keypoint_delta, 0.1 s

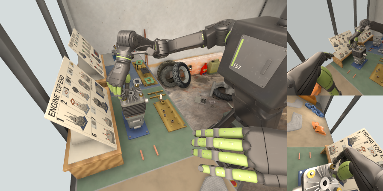R -97 363 428, 0 100 -1, -41 0 -91, 11, tips 15 28 125, 15 64 125, 6 44 74, -10 40 66, -22 39 60. L 164 265 145, -19 86 47, 96 27 -10, 96, tips 8 30 114, 22 -117 119, 4 -118 124, -14 -119 117, -38 -123 85. Base. Camera 623, -3 65 76, 100 4 0

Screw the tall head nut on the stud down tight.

R497501498495500503505500499t500500500i500500500m500500500r500500500l500500500 L500500500t500500500i500500500r500500500l500499500 B500500500
